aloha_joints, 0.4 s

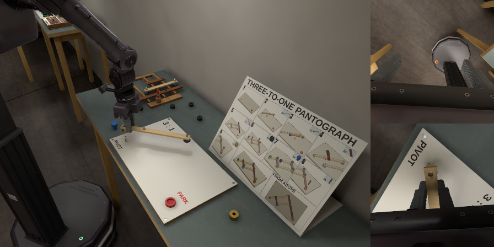R joints 70 132 -125 122 -40 -12 -27, 73 -482 83, 0 0 -100, 99 11 0, 19. L joints -30 130 35 116 -72 29 142, 428 292 355, 0 0 -100, 0 -100 0, 110. Torso joints 889. Base. Camera -608 -982 704, 74 31 -60, 38 -93 -1
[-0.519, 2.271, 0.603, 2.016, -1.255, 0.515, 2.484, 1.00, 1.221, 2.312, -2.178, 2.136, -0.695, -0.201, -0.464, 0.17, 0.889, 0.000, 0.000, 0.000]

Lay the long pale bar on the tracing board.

[-0.518, 2.270, 0.602, 2.018, -1.255, 0.513, 2.485, 1.00, 1.207, 2.269, -2.239, 2.101, -0.618, -0.210, -0.520, 0.00, 0.889, 0.000, 0.000, -0.001]
